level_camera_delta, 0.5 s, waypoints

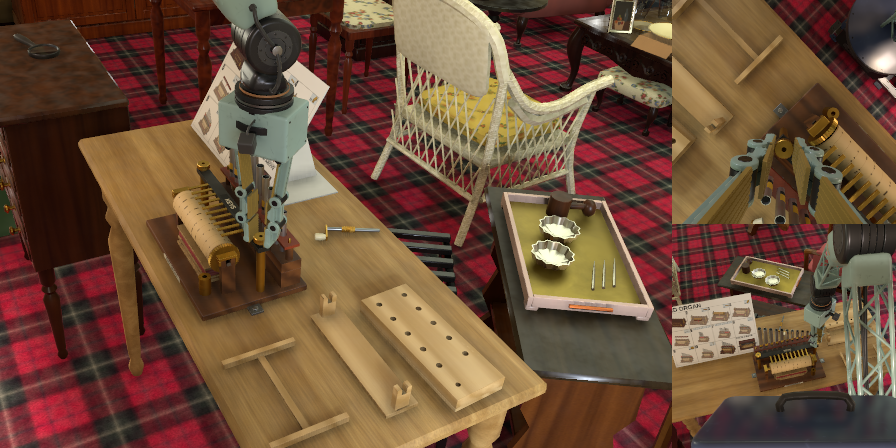R -80 718 1009, -1 100 -1, -92 -1 39, 25. Camera 1648, 4 57 82, 100 -7 0

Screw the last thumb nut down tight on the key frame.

R500500500500567499515
